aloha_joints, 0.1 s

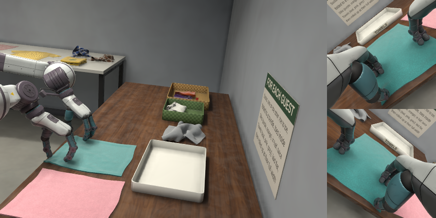R joints 126 45 -96 118 52 -73 75, 740 -87 831, 0 0 -100, 100 8 0, 47, tips 21 24 153, 29 92 155, 6 92 155. L joints 105 45 -70 117 47 -83 61, 743 95 831, -1 -1 -100, -99 12 1, 48, tips 21 -24 153, 29 -92 155, 6 -92 155. Torso joints 287. Base. Camera 1212 -1054 1402, -9 94 -33, 99 13 9
[1.829, 0.780, -1.216, 2.044, 0.824, -1.441, 1.058, 0.40, 0.021, -0.024, 0.153, 0.029, -0.092, 0.155, 0.006, -0.092, 0.155, 2.207, 0.788, -1.674, 2.052, 0.912, -1.272, 1.304, 0.40, 0.021, 0.024, 0.153, 0.029, 0.092, 0.155, 0.006, 0.092, 0.155, 0.287, 0.000, 0.000, 0.000]

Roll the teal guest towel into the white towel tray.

[1.815, 0.781, -1.222, 2.042, 0.809, -1.430, 1.061, 0.40, 0.021, -0.024, 0.154, 0.029, -0.092, 0.155, 0.006, -0.092, 0.155, 2.203, 0.785, -1.694, 2.050, 0.897, -1.257, 1.317, 0.40, 0.021, 0.024, 0.153, 0.029, 0.093, 0.155, 0.006, 0.092, 0.155, 0.288, 0.000, 0.000, 0.000]
